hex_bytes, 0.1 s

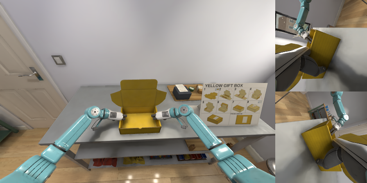R 140 580 398, -17 87 46, -99 -14 -9, 6, tips 15 40 123, 21 60 124, 5 60 126. L -121 577 393, 13 87 48, -99 12 5, 5, tips 15 -42 123, 21 -62 125, 4 -62 125. Base. Camera 602, 0 64 77, 100 0 0

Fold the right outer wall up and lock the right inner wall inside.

800800800800800800EBE8007E9801801816801800816801800800800800800800EE08008178028017EE8008037EF801800800800
